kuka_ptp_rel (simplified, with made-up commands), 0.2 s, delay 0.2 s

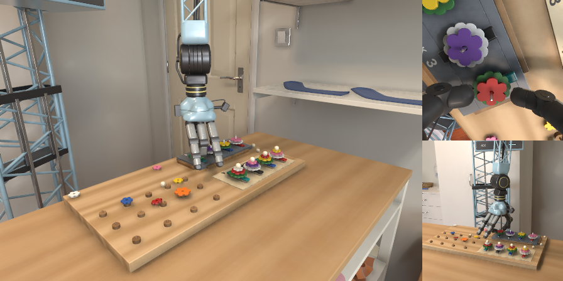R joints -7 73 -7 106 73 5 -12, 612 0 57, 1 -2 -100, 56 -83 3, 41, tips 0 -33 157, 30 123 159, 0 31 160, -30 122 159. Torso joints 881. Camera 895 -757 373, -28 90 -32, 95 30 -1

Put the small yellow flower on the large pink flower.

PTP_REL {A1 -0.03, A2 -1.33, A3 -0.55, A4 1.10, A5 -0.80, A6 0.54, A7 -0.23}
GRIP(41.2)
SET_index({index_x 0.0, index_y 1.0, index_z -1.0})
